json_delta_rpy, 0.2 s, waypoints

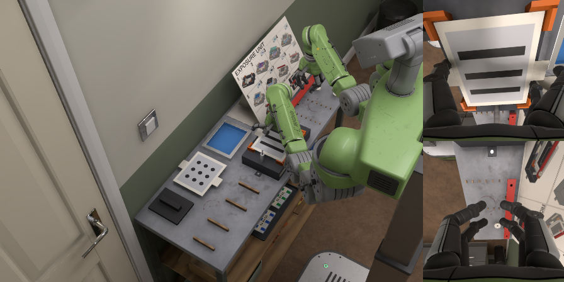R 456 -443 141, 0 0 -100, 100 0 0, 23, tips 19 -20 146, 18 20 146, -18 19 147, -18 -19 146. L 456 -182 61, 0 0 -100, 99 -10 0, 126, tips 18 101 127, 18 -80 144, -18 -103 128, -18 79 144. Base. Camera -134 942 1562, 41 -50 -76, -82 -56 -7

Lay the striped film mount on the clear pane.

{"right": {"position": {"x": 0.0, "y": 0.1, "z": 0.1}, "rotation": {"roll": -0.1, "pitch": 0.0, "yaw": 0.0}, "thumb": {"thumb_x": 0.0, "thumb_y": -0.1, "thumb_z": 0.0}, "index": {"index_x": 0.0, "index_y": 0.3, "index_z": -0.1}, "middle": {"middle_x": 0.0, "middle_y": 0.2, "middle_z": 0.1}, "ring": {"ring_x": 0.0, "ring_y": -0.1, "ring_z": 0.0}}, "left": {"position": {"x": 0.0, "y": 0.3, "z": 0.5}, "thumb": {"thumb_x": 0.0, "thumb_y": 0.5, "thumb_z": 0.2}, "index": {"index_x": 0.0, "index_y": -1.1, "index_z": -1.0}, "middle": {"middle_x": 0.0, "middle_y": 0.0, "middle_z": 0.1}, "ring": {"ring_x": 0.0, "ring_y": 1.2, "ring_z": -1.0}}}
